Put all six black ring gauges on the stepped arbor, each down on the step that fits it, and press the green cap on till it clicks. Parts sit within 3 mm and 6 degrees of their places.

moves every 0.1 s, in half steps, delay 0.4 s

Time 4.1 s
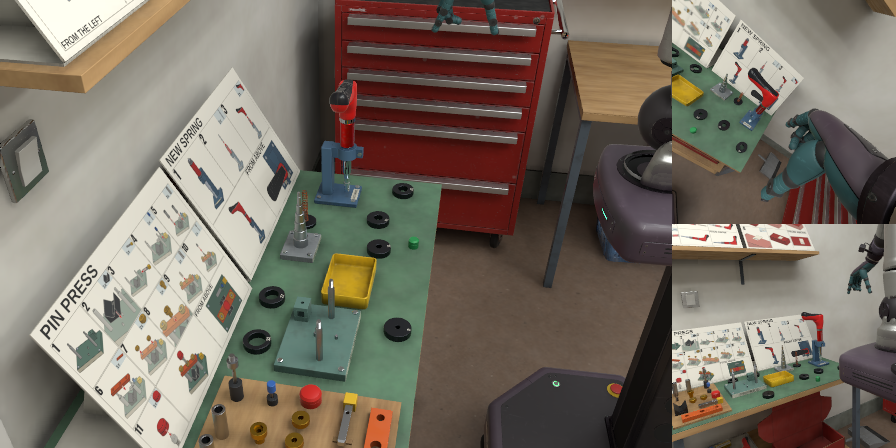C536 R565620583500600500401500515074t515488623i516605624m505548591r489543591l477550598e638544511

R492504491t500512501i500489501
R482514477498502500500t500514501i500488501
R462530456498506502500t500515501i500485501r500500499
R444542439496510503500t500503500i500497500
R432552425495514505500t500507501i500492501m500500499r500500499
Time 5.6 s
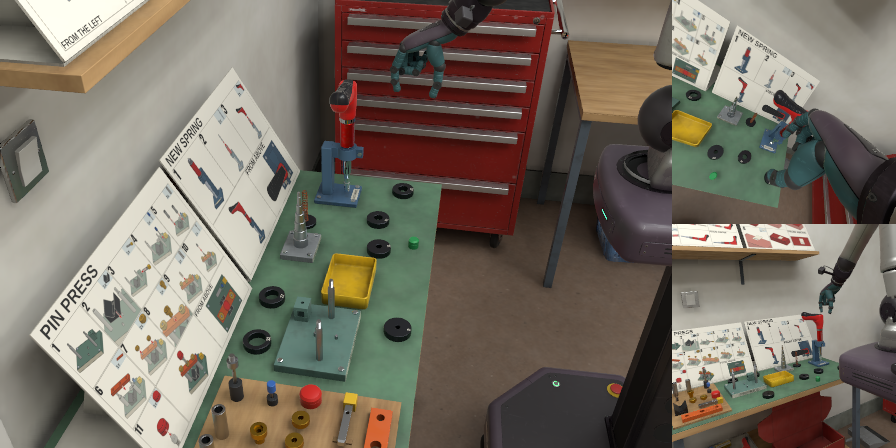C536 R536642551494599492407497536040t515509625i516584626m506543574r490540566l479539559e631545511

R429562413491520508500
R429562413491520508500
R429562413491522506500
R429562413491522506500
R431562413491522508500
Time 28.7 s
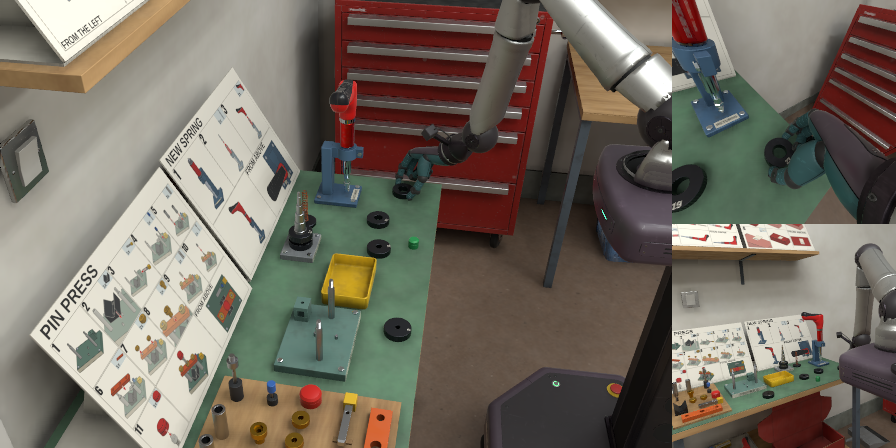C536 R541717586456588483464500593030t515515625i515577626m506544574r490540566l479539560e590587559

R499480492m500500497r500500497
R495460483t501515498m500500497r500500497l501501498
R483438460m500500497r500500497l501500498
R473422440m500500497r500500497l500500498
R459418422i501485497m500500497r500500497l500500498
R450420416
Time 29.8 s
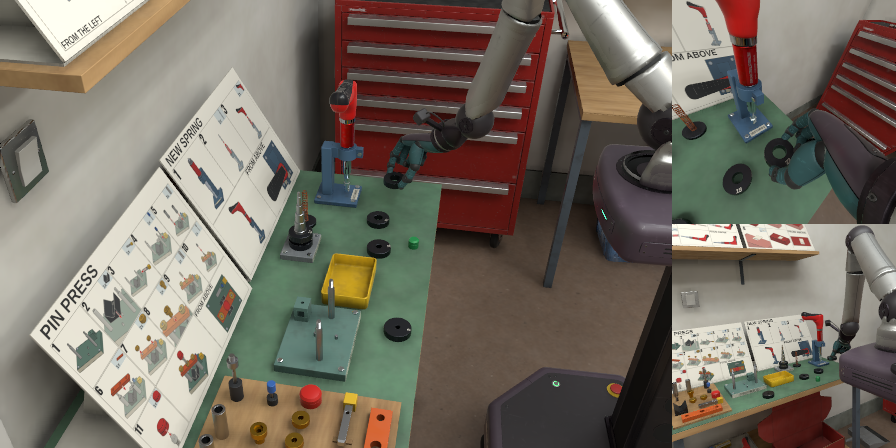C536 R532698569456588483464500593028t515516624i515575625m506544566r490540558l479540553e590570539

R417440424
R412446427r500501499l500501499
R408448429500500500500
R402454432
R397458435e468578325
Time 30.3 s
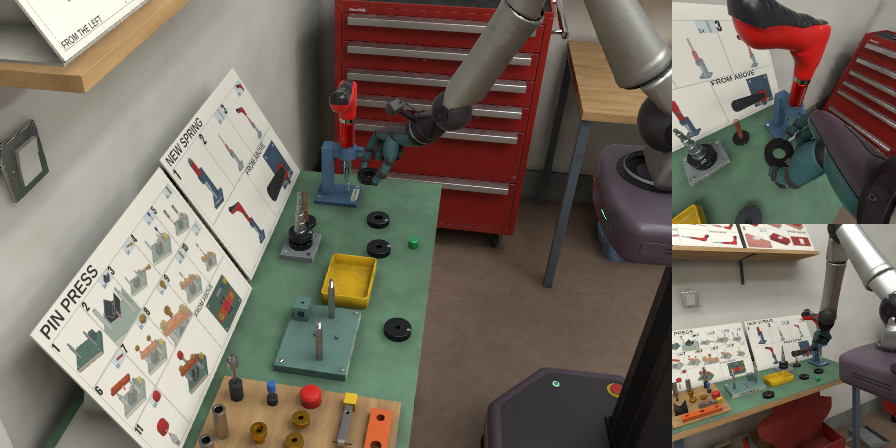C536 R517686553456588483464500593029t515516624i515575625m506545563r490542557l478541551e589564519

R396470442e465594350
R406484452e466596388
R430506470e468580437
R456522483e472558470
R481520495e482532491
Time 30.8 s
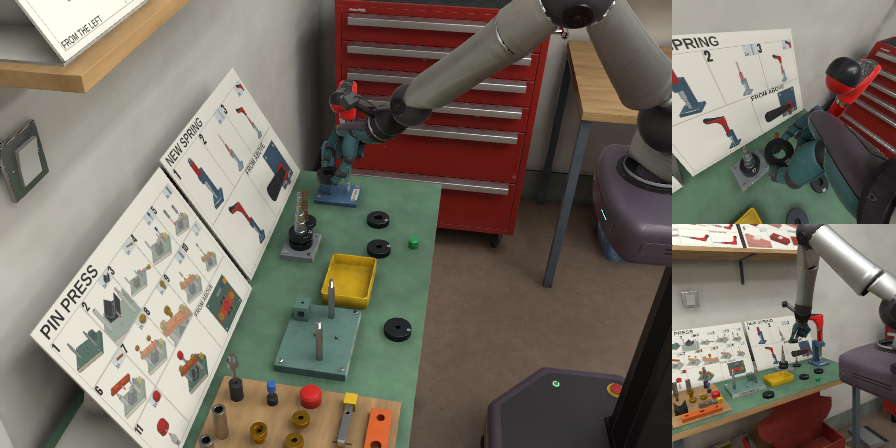C536 R493675537457588483464500593029t515516624i515575625m506545563r490542556l478542550e583575479

Re491514497
hold
hold
hold
hold
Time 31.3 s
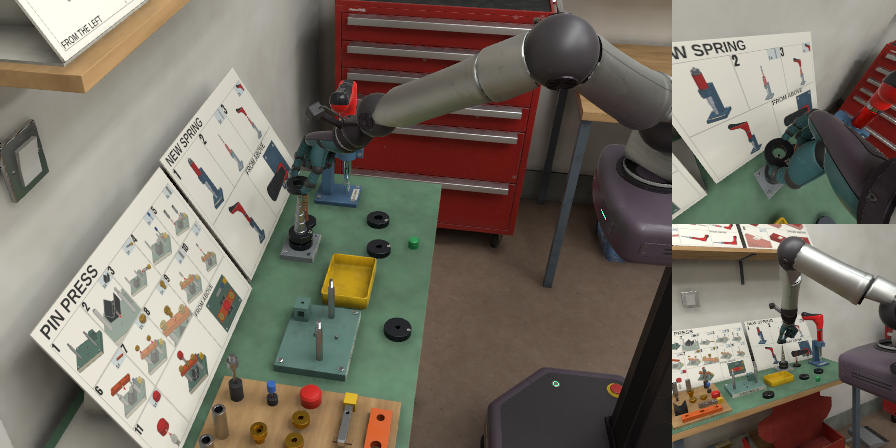C536 R483678532457589483464500593029t515516624i515575625m506545563r490542556l478542550e578587471

R503498504
R503498506
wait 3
R503518504
R503542504
R503568504
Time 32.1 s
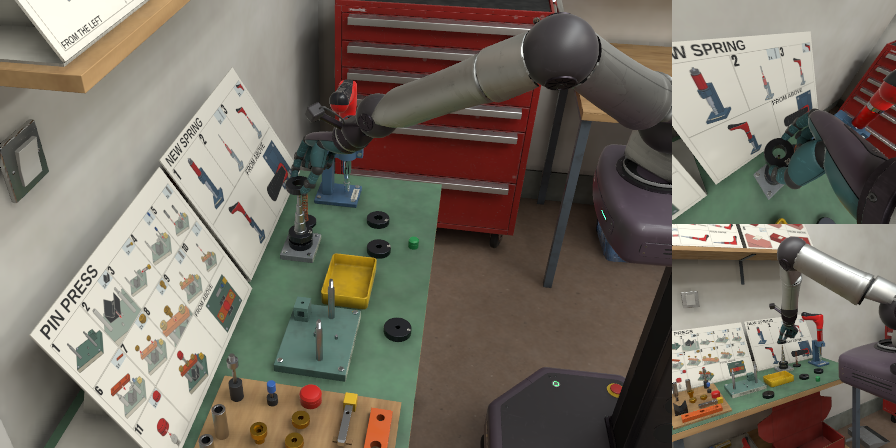C536 R483678533456588483464500593029t515516624i515575625m506545563r490542556l478542550e578587471

R503576504
R502570502
R502558502
R502544502
R502534502
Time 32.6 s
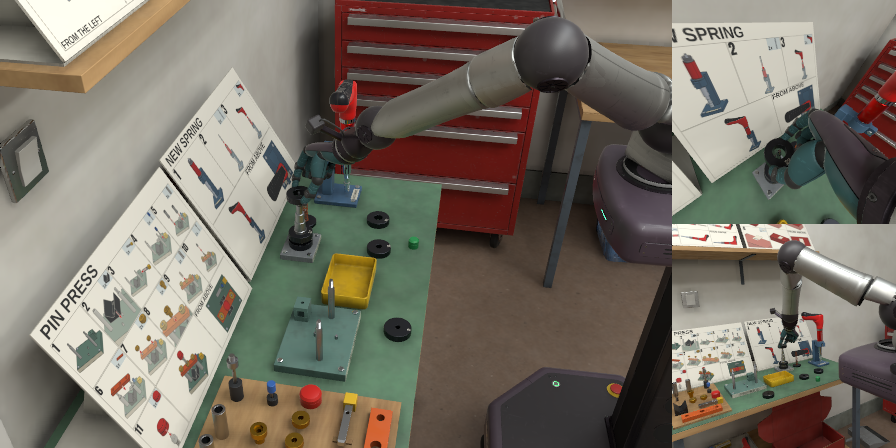C536 R483686533456588483464500593029t515516624i515575625m506545563r490542556l478542550e576589473

R503528504
R502526502
R502524502
R504522501
R504516501
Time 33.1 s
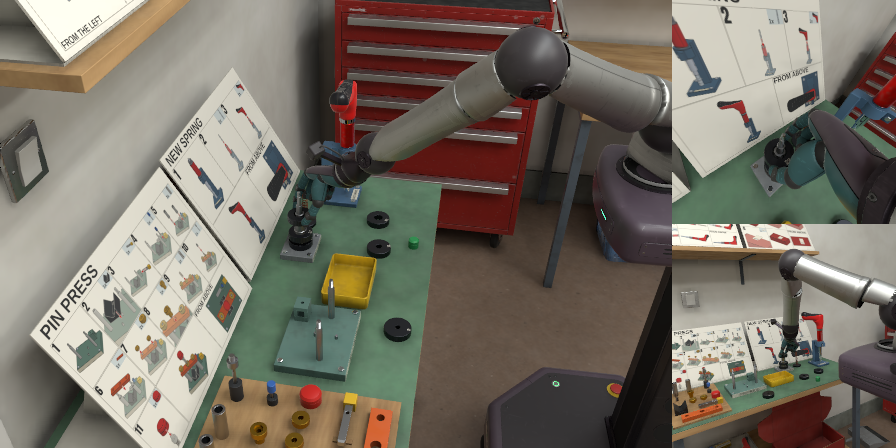C536 R483699533456588483464500593029t515516624i515575625m506545563r490542556l478542550e570594478

hold
R502500502
hold
hold
Rt501507499i501493499
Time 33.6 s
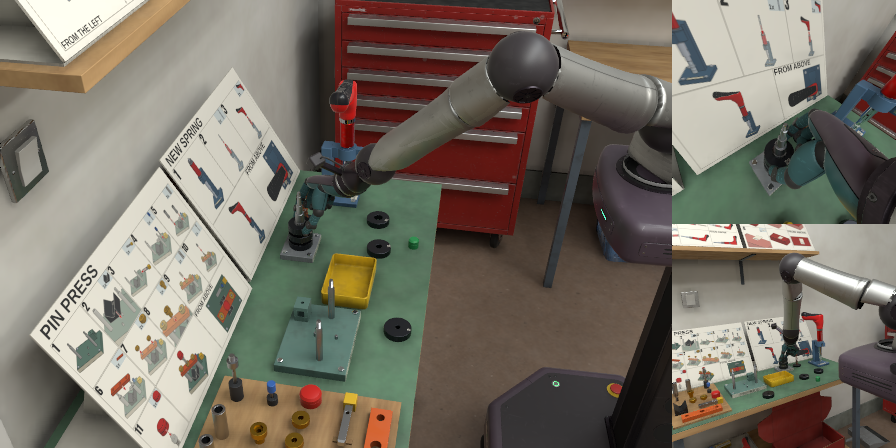C536 R483703533456588483464500593029t515516624i515575625m506545563r490542556l478542550e569596480

Rt500501500i500500501
Rt500498500i500502500
Rt500496500i500504500
Rt500495500i500506499m500499503r500499502l500499501
Rm500500506r500497503l501498505
Rt500499500m500500506r500498506l500498504
Rm500500506r500499504l501498506
R512498508t500498500i500503500m500499505r500500503
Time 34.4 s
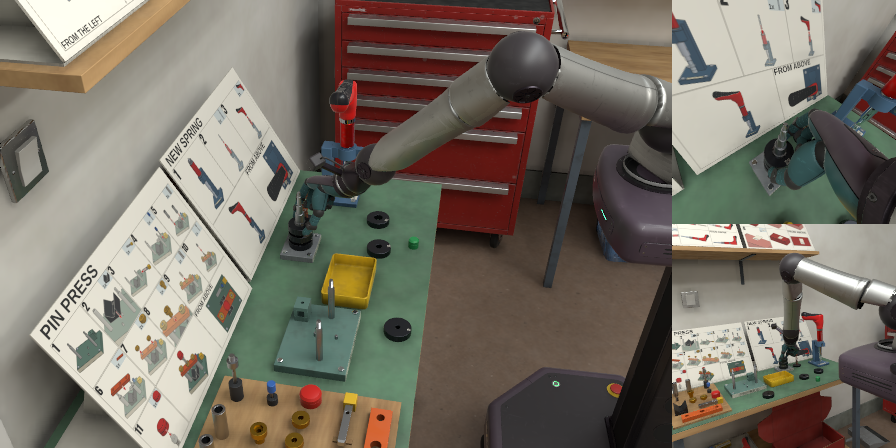C536 R483703533456588483464500593034t515513624i515579626m506545563r490542556l478542551e569596480

R528496517m500499504r500500502l501500504
R552492531r500500502l500500502
R577486545r500500502
R595482554m500500501r500500502l500500501
R604482558r500500502
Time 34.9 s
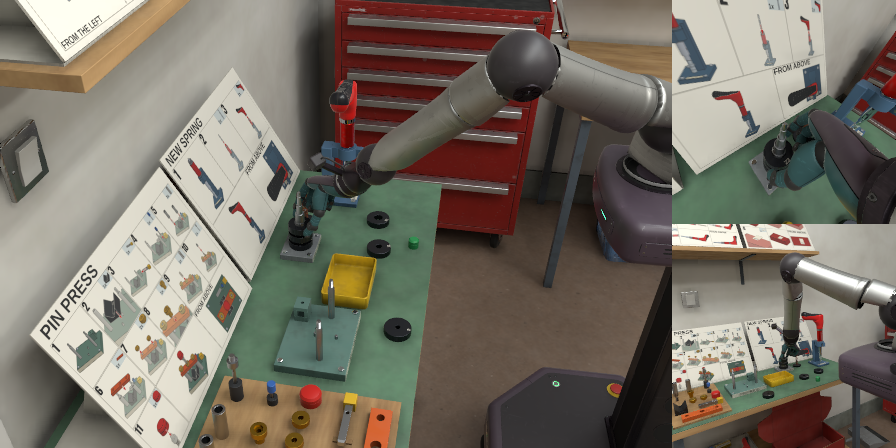C536 R484703533456588483464500593039t515510625i515584625m506544572r490540562l479539558e569596480

R608490560
R609500562
R606516560
R597532556
R579542545
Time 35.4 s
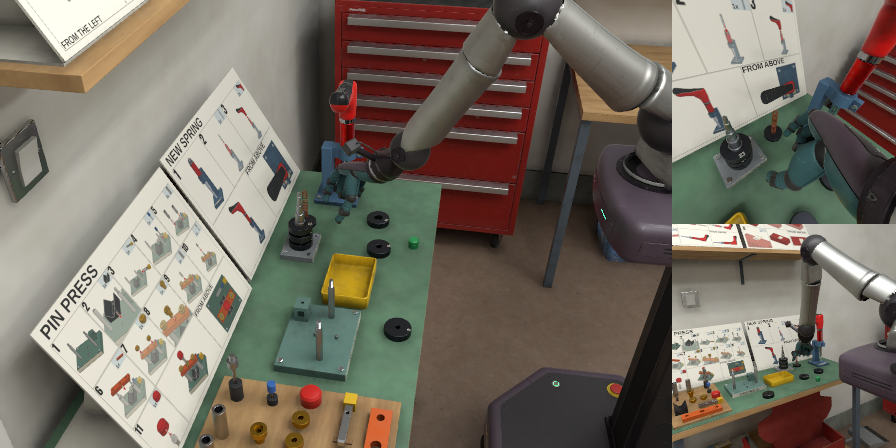C536 R502700544456588484464499593041t515509624i515585625m506543574r490540565l478539560e573581501

R556546530
R531538517
R516522507
hold
R502500500
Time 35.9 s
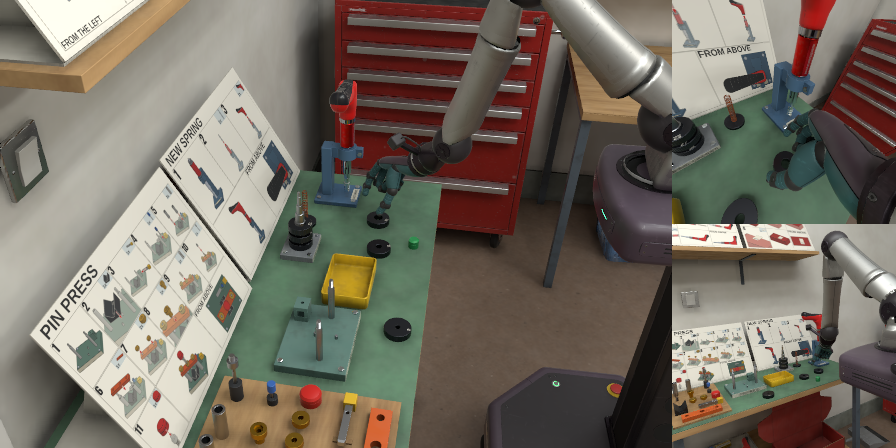C536 R522706555456588483464500593041t515509624i515585625m506543574r490540566l478539560e578577524

hold
hold
hold
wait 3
R502512500t500502500i500496500
R502522498500498500500t500507500i500491500m500500498r500501499l500500499
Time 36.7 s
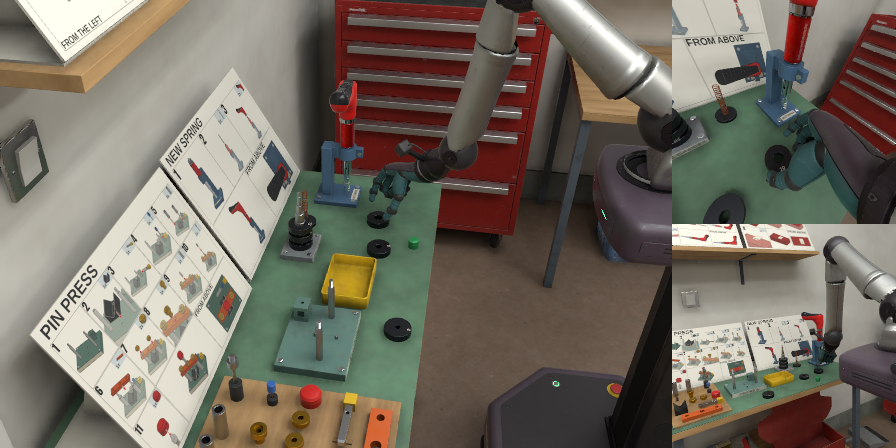C536 R525710557456588483464500593041t515509624i515585625m506543574r490540566l478539560e576580528

R502530498t500502500i500497500m500501500r500500501l501500500
R502528500t500508500i500493500m500500499r500500499l501500499
R500524502t500499500i500503500m500500501r500500501l501500500
R502520502t500498500
R502512500l500500501
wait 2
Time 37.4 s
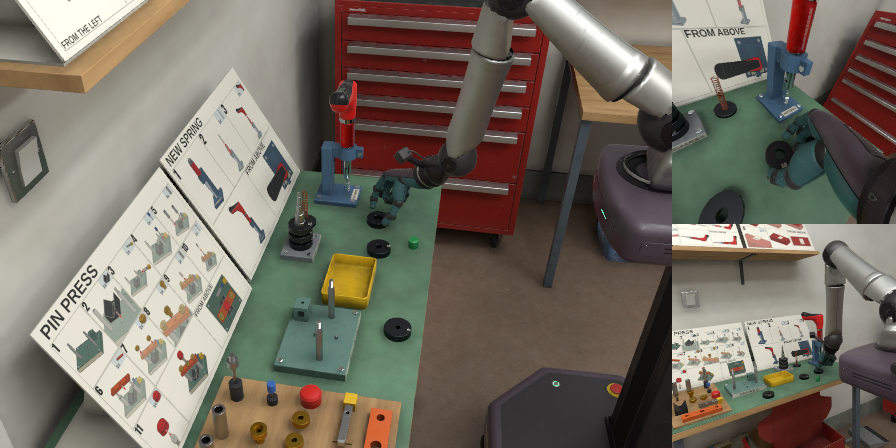C536 R525715556457588483463500593031t515515625i515578625m506544573r490540565l479539559e574585530

Rt500506500i500495500
Rt500506500
Ri500495500
Rt500504500i500501500
Rt500501500i500498500
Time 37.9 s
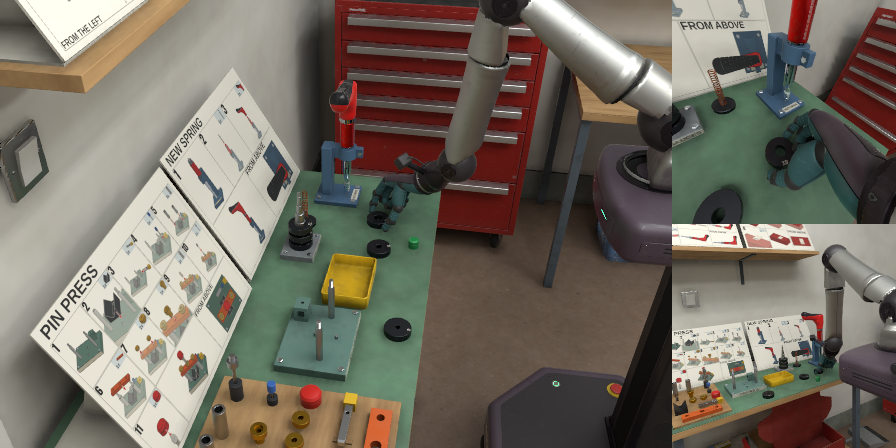C536 R525717556457588483463500593037t515511625i515582625m506543574r490540566l479539560e573587531

Rt500507499i501492499m500500498r500500498l500500498
Rt500512498i501486498m500500497r500500497l500500497
Rt501514497i502485498m500500497l501500497
R500496500t501515497i501485498m500500497r500500497l501500497
R498480498m500500497r500500497
R493458497m500500497l500500498
R484430491m500500497r500500497l500500498
R472410483
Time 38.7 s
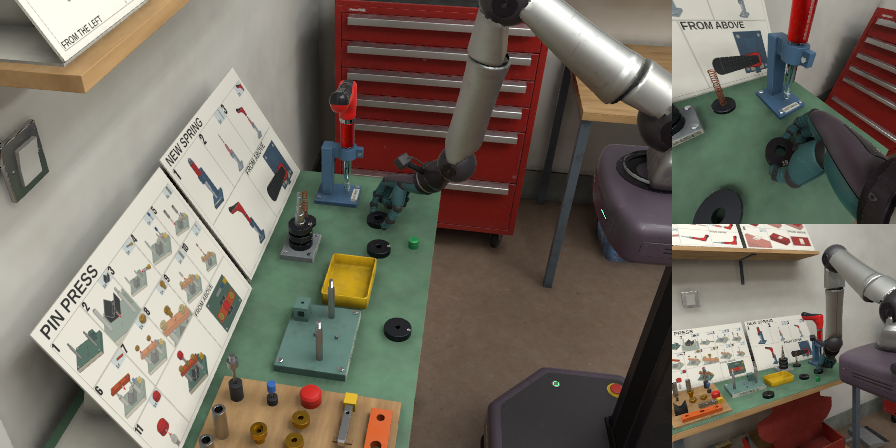C536 R525717556457588483463500593028t515518624i515577625m506544571r490540563l479539557e573587530

R457398473m500500497r500501497l500501498
R447396467
R438400462i502485498m500500497l500501498
R432406459m500501498r499501498
R425414457
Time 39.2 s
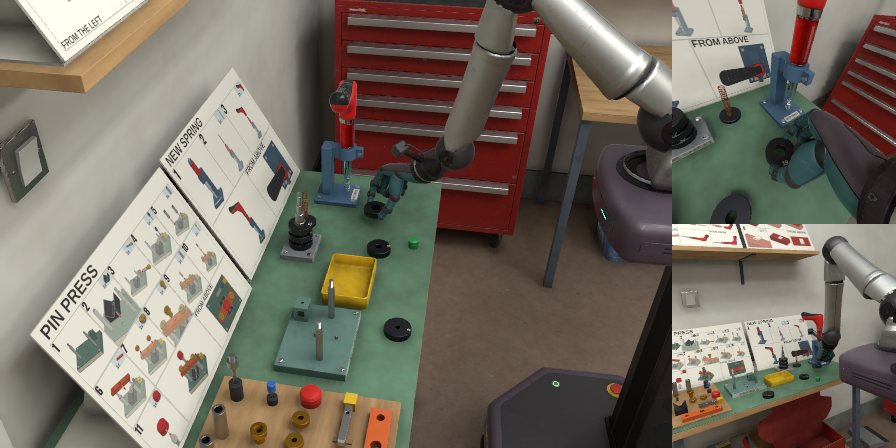C536 R522707555456588483463500593027t515518624i514577625m506544567r490540559l479539554e577579526

R420420453
R413430449m500501499r500502499l500501499
R409440445
R407458446
R413478449500500502500
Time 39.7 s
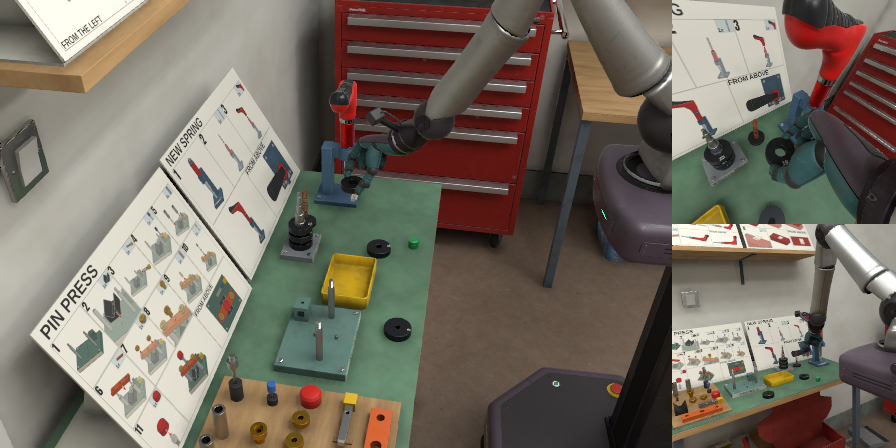C536 R508687547457588483463500593028t515518624i515577625m506544563r490541557l479541552e584568507

R434502463
R459518477
R482518491
R496510499
hold
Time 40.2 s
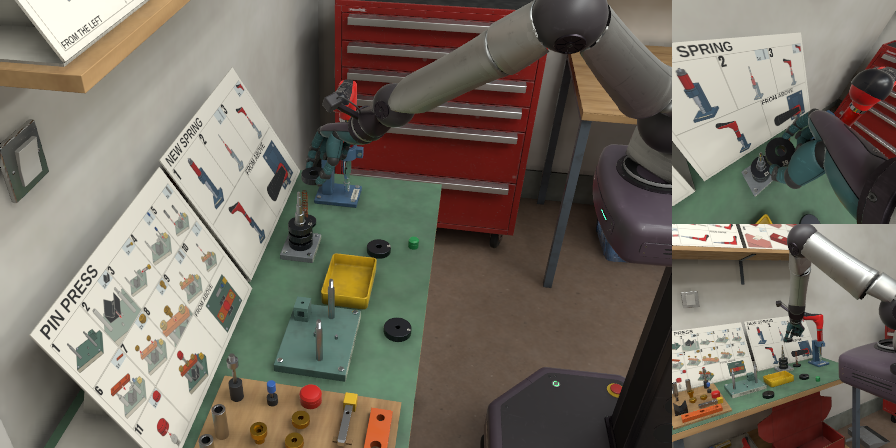C536 R487676534457588482463500593028t515518624i515577625m506545562r490543556l478542551e580582474

hold
hold
hold
hold
hold
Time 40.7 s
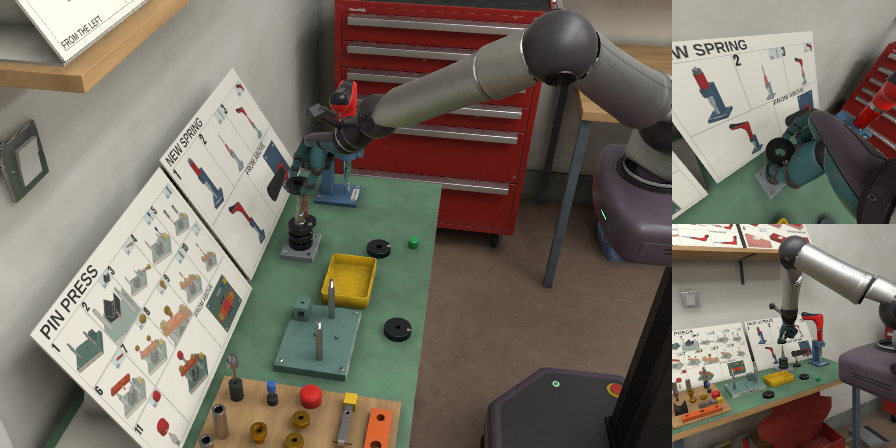C536 R483679532456588483463500593028t515518624i515577625m506545562r490543556l478542551e578586472

R503496504
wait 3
R502516502
R502536500
R502554502
R502556502
R504550501
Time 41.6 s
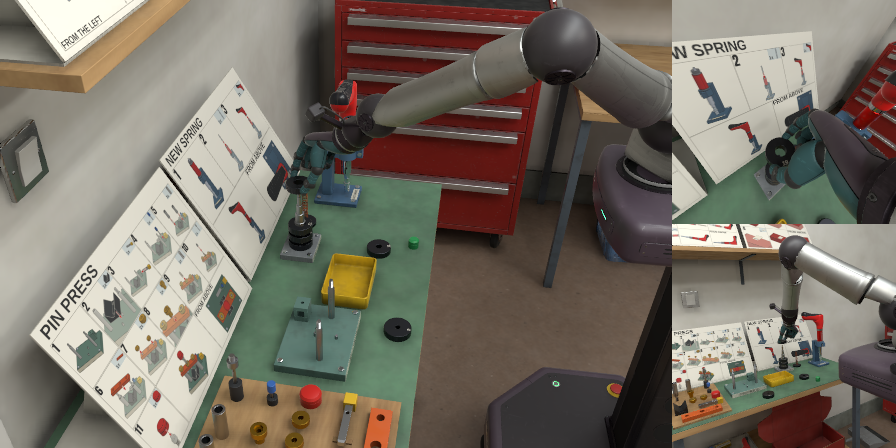C536 R483678533456588483463500593028t515518624i515577625m506545562r490543556l478542551e578586473

R504542501
R502532502
R502526502
R502524502
R502522502
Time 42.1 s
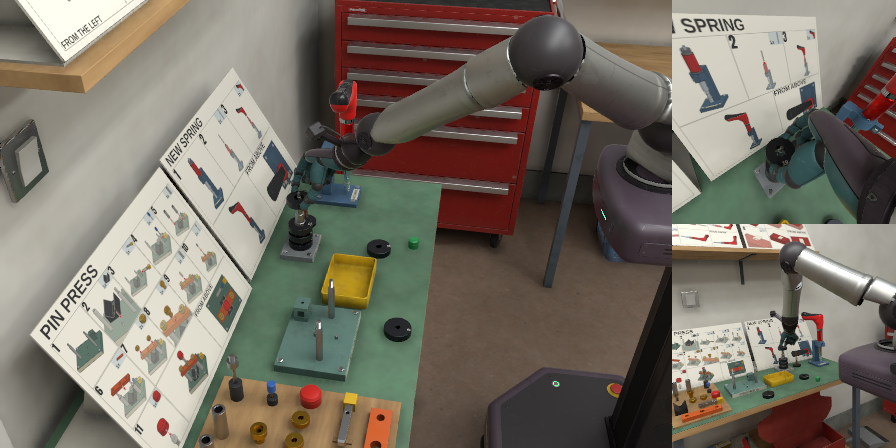C536 R483689532456588483463500593028t515518624i515577625m506545562r490543556l478542551e574589476

R502522502
R502520502
R504514501
hold
hold
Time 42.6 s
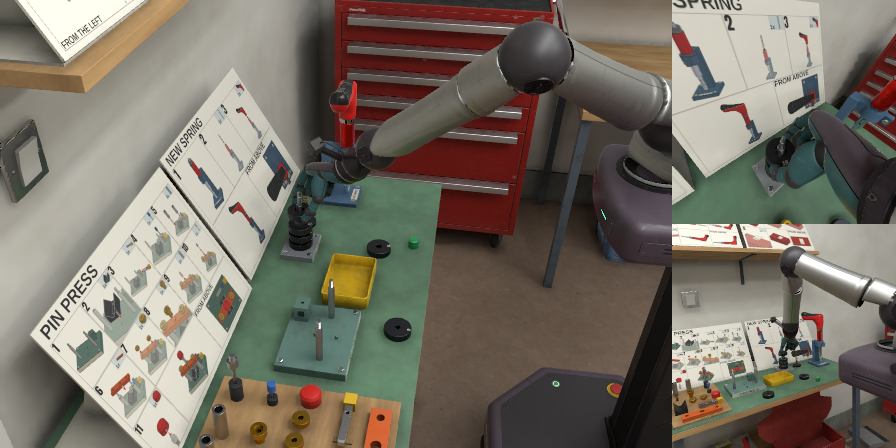C536 R483695532456588483463500593028t515518624i515577625m506545562r490543556l478542551e571592478

R502498502
hold
Rt501510498i501488498
R502500502t500504500i500496500
Rt500499500i500501500
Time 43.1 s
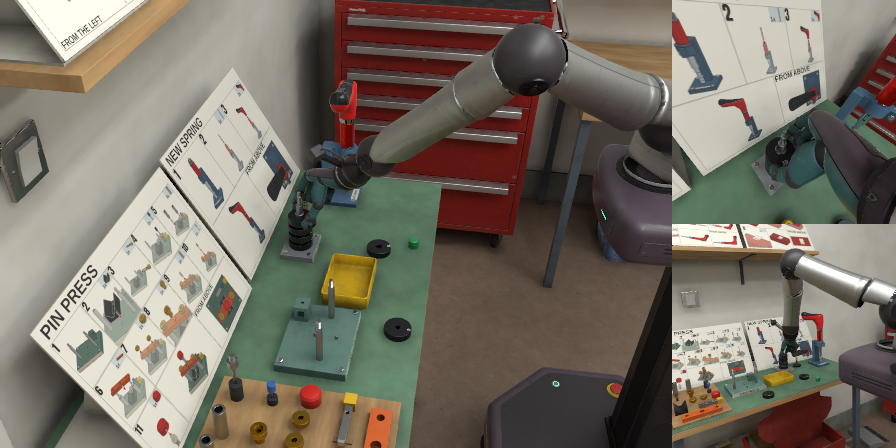C536 R483698532456588483463500593028t515518624i515577625m506545562r490543556l478542551e570593479

Rt500497500i500503500
Rt500495500i500505500
Rt500494500i500505500m500499505r500498504l500499504
Rt500496500i500502500m500498507r500499504l500499503
Rm500498507r500498507l501498505
R507498503t500497500i500502500m500500506r500500504l500500503
R523498506500498500500m500500505r500500504l500500503
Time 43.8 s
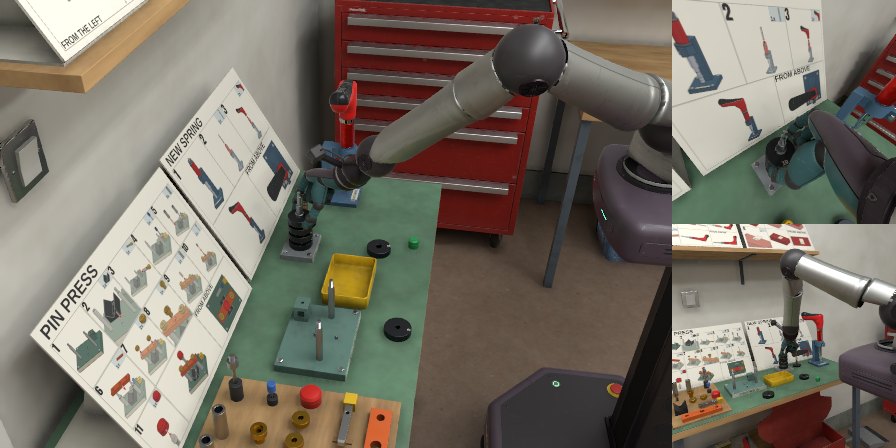C536 R483699532456588483463500593033t515515624i515580626m506545562r490543556l478542551e570593479

R550500509500496500500r500500502l500500503
R583498511500492500500r500500502l500500502
R611498506500488500500l501500501
R626502498500484500500r500499501l501500501
R630512489500482500500r500499501e532446598
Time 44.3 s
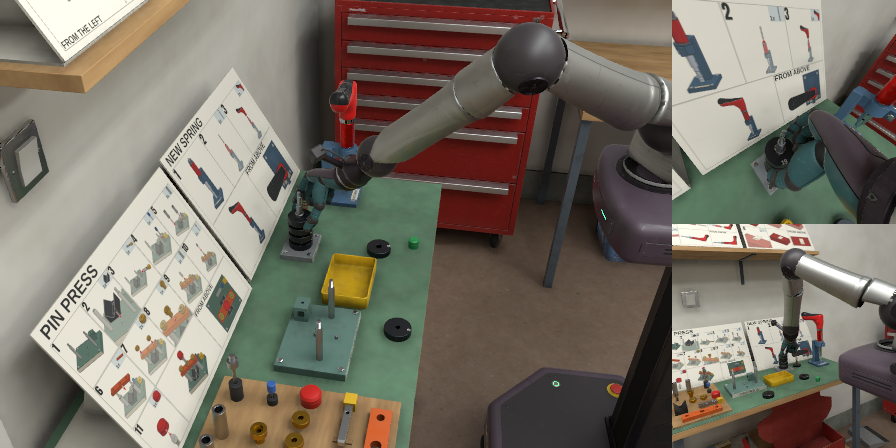C536 R485699533456588483463500593040t515509624i515585626m506543573r490541563l478540557e571589484

R623530486498484500500l500499501
R613544486498484500500r500500501
R586552491
R556550494498492500500
R526534497
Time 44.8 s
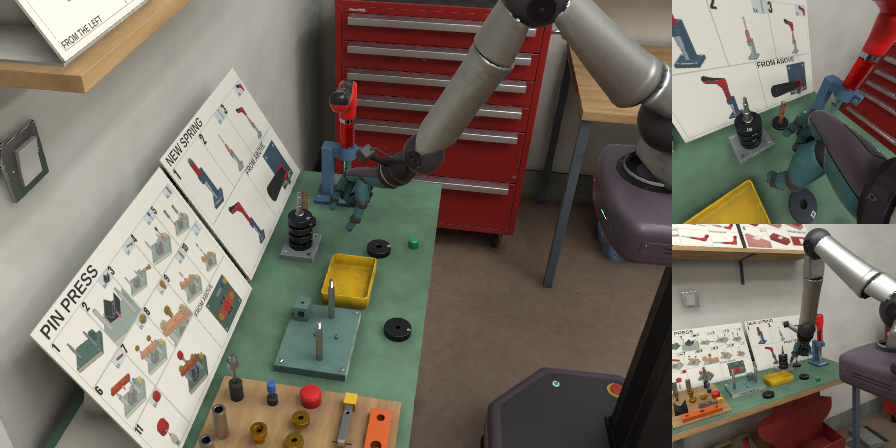C536 R506699533458588480455499589041t515508624i515585626m506543574r490540565l479540559e577576504

R512518500
hold
hold
hold
R500510502
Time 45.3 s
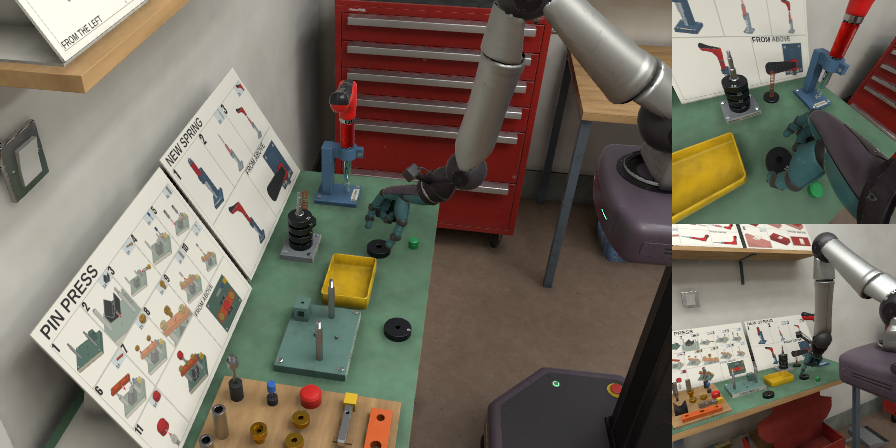C536 R523709531459588476448500586041t515508624i515585626m506543574r490540566l478539560e574579514

R500520502502500498500t501505500i501496500r500500499
R500528502t500503500i500497500r500499500
R502526502t500505500i500495500r500500499
R502524502t500499500i500499500r500500501
R502520502t500499500i500501500
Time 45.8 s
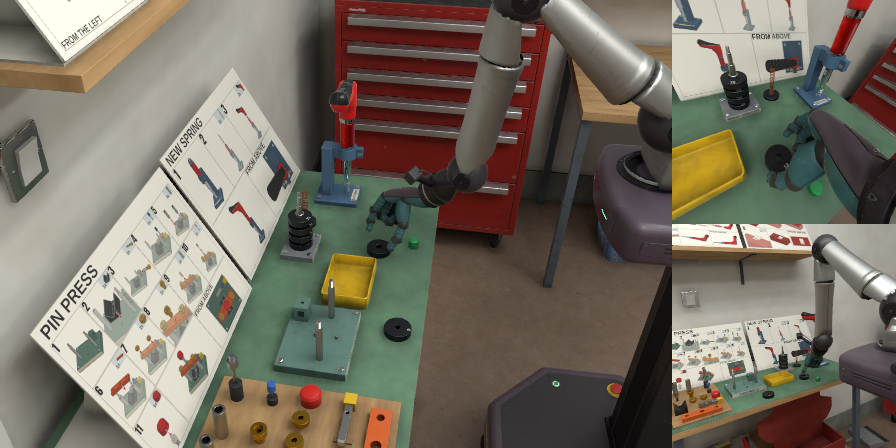C536 R524711531460588475448500585041t515508624i515585626m506543574r490540566l478539560e574580515

R502514500t500499500
hold
hold
Rt500506500i500494500r500500499
Rt500502500i500498500
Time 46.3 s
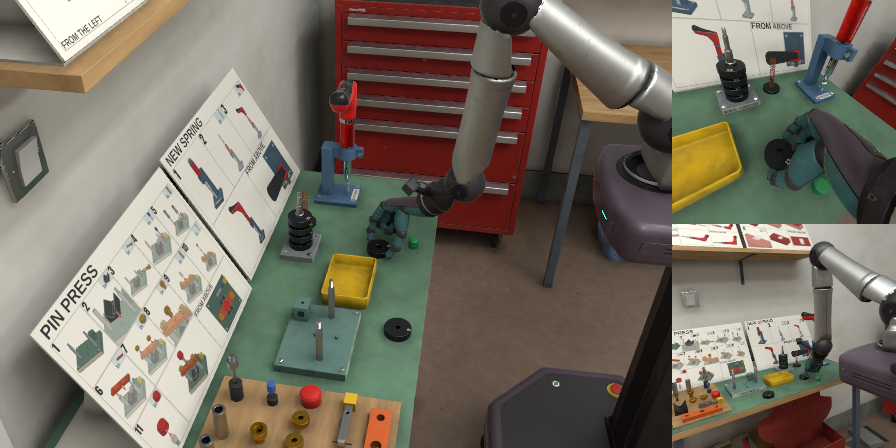C536 R524717531461589476448500585037t515511624i515582626m506543574r490540567l478539560e570585515

Rt500507500i500493500m500500499r500500498l501500499
Rt500504500i500494500m500500501r499500500l501500500
Rr500500501
Rm500500501
Rt500509499i501491498m500500497r500501498l500500498
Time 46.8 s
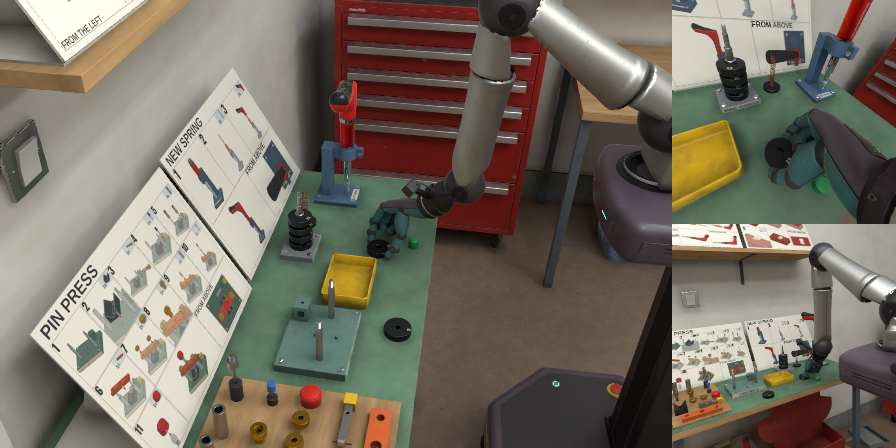C536 R524717531461589476448500585030t515515624i515577626m506543573r490540565l479539559e570586515

Rt501514498i502485497r500500497
R500496502t501514498m500500497r500500497l501500497
R496478501t501516497i502485497m500500497r500500497l501501497
R488454502m500500497r500500497
R474422503m500500497r500500497l500500498
R460400503m500500497r500500497l500500498
R445388502
R437384501m500500497r500501497l500501498
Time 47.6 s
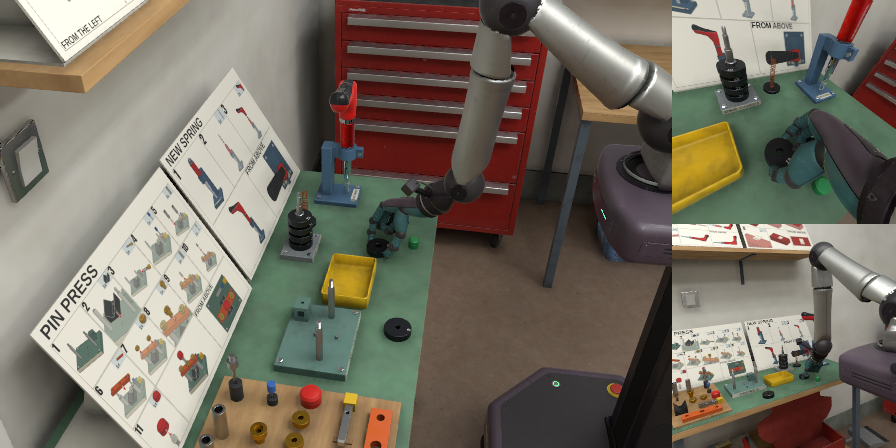C536 R523714531461589476448500585028t515517624i515575625m506543569r490540562l479540555e571583515

R429388503
R421392504t502515498m500500497l500501498
R414402505m500501498r499501499
R405412505
R399436506
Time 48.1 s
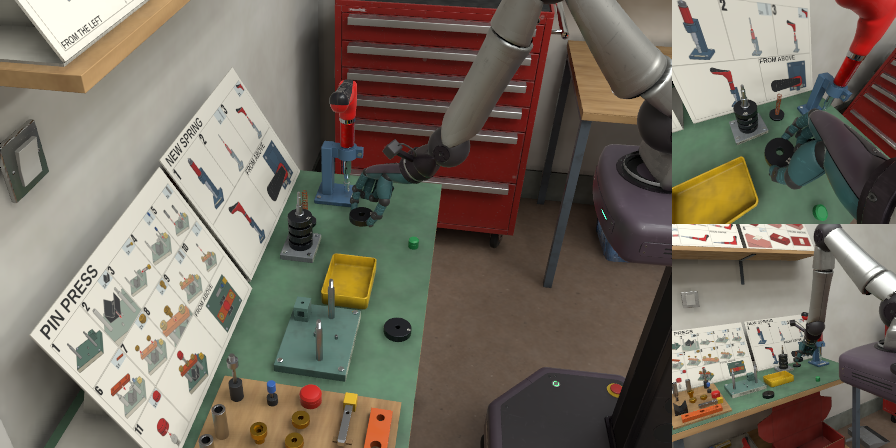C536 R511692531461589476448500585028t515517624i515575625m506543565r490541558l479540553e584568507

R401464506m500501499r500501499l500501499
R422498506
R446518504
R472520503
hold
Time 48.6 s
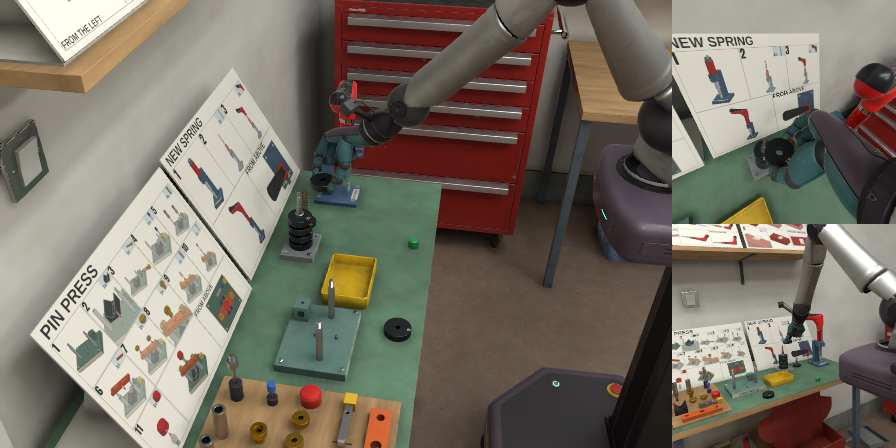C536 R490675532461589476448500585029t515516624i515575625m506545563r490542557l478541551e584569494

hold
hold
R505516503
R505532503
R505544503
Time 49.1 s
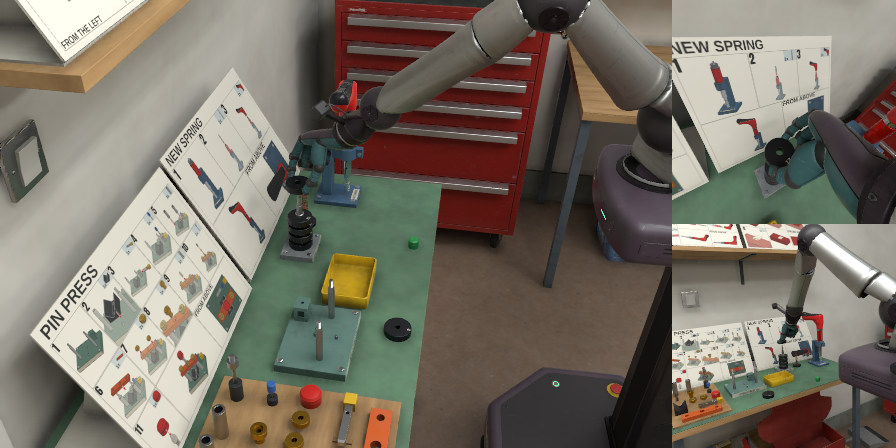C536 R483678533461589476448500585029t515516624i515575625m506545562r490542556l478542551e579575492

R503540504
R502534502
R502528502
R502524500
R504524499
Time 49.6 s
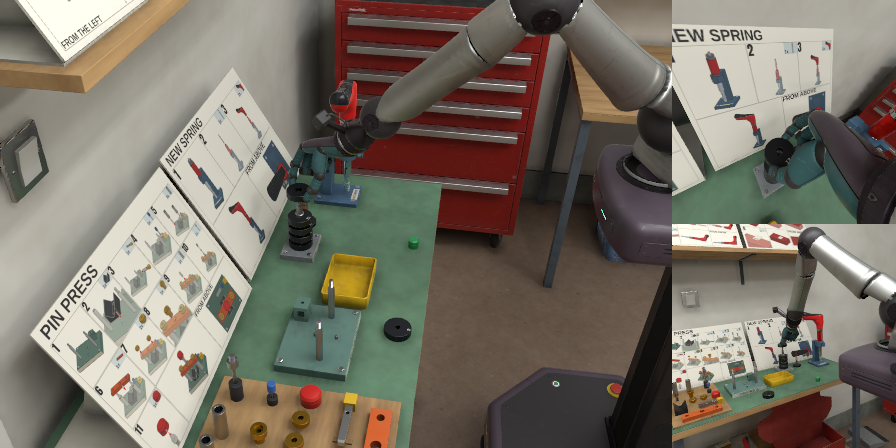C536 R483685533461589476448500585029t515516624i515575625m506545562r490542556l478542551e576578495

R502524502
R502522502
R502514502
hold
hold
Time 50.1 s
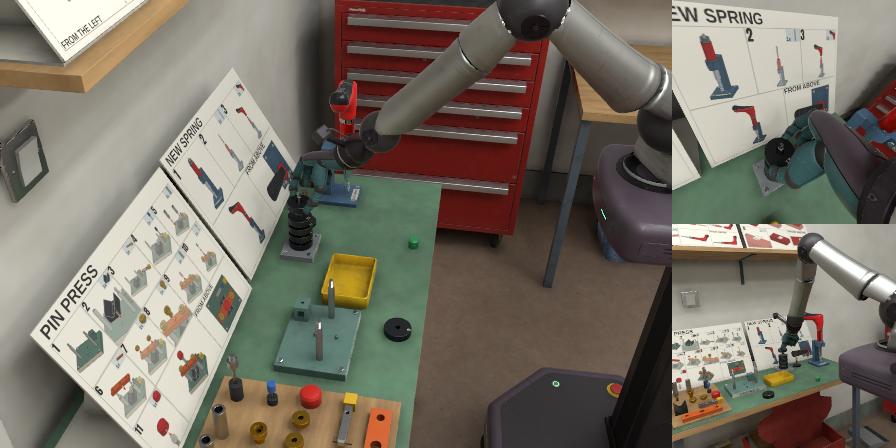C536 R483691533461589476448500585029t515517624i515575625m506545562r490542556l478542551e573581498

hold
R502498502t501508499i500492499
Rt500499500i500499500
Rt500498500i500502500
R502498502t500496500i501504500
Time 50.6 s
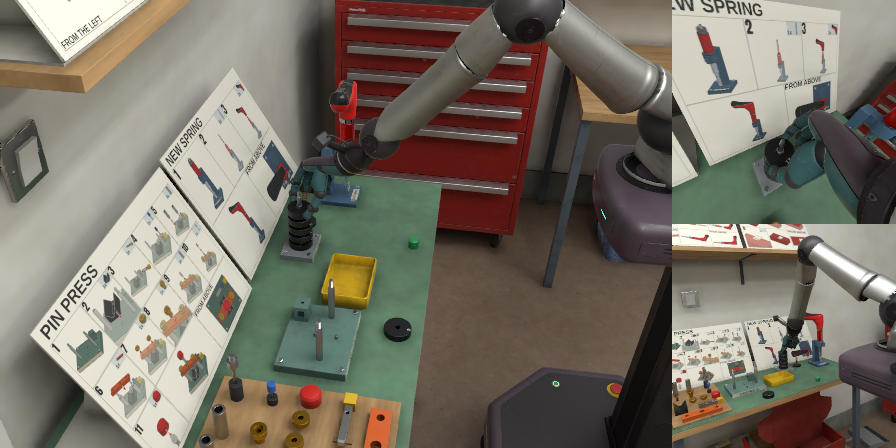C536 R483693533461589476448500585029t515517624i515575625m506545562r490542556l478542551e572582498

Rt500495500i500506500m500499503r500499502l500499501
Rt500496500m500499506r500497503l501497503
Rt500499500i500502500m500500507r500499506l500499504
Rm500500506r500499504l500499503
R510492500t500498500i500503500m500500505r500500503l501499506
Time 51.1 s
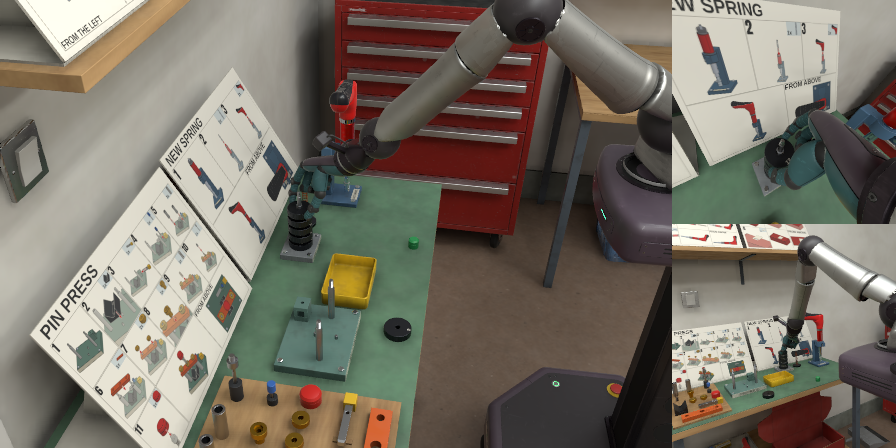C536 R483693533461589476448500585035t515512624i515580625m506545563r490542556l478542551e572582498

R526478499t500497500m500499504r500500502
R548466487r500500502
R576464468m500500502r500500502
R592474445m500500501r500500502
R599488427r500500502
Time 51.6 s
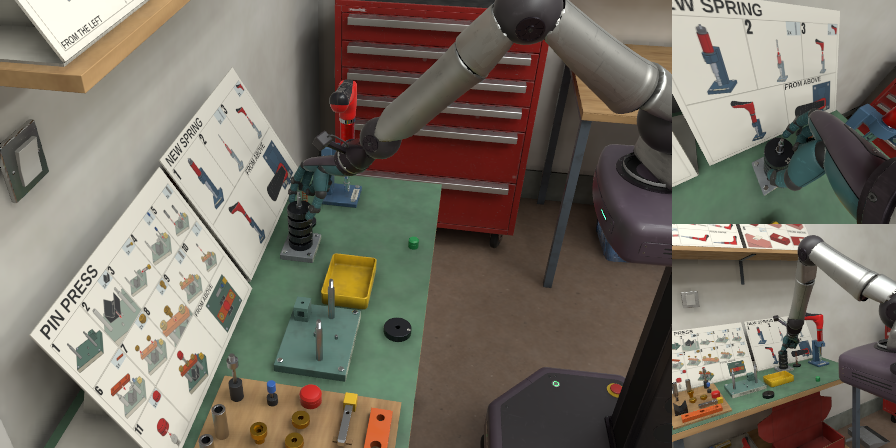C536 R484693533461589476448500585039t515510625i515584625m506544572r490540562l479539557e572582498

R597502416
R591512408498500500500
R584518402e534490429
R577524399e531500421
R571528396500500500500e529508413
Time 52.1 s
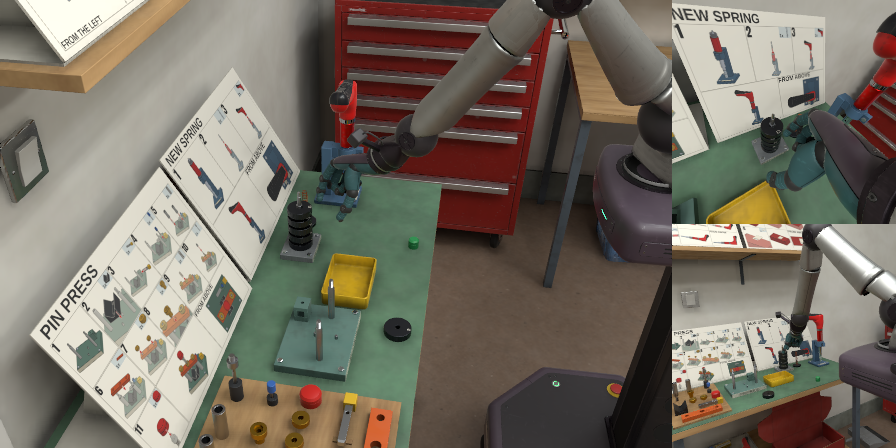C536 R502688521460589476448500585042t515508624i515585625m506544574r490540565l479539559e584569493

R566532395
R560538392
R555544390
R548550392
R541558399
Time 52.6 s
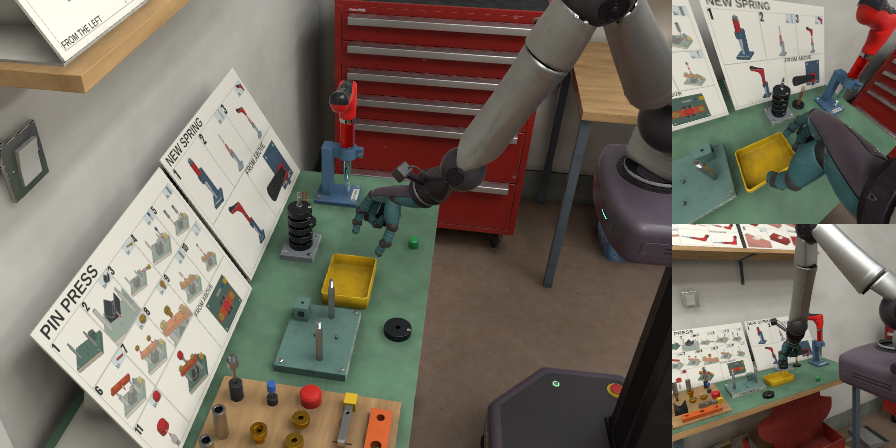C536 R519693499460588476448500586042t515508624i515585625m506544574r490540566l479539559e591569476

R530558417
R520556442
R510542468
R506524487
hold
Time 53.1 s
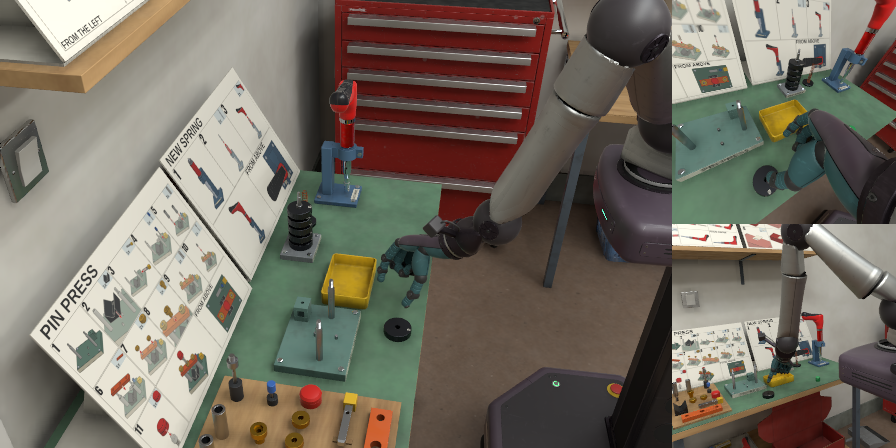C536 R528703478460588476448500586042t515508624i515585625m506544574r490540566l479539559e595575462

hold
hold
hold
hold
R500498502
hold
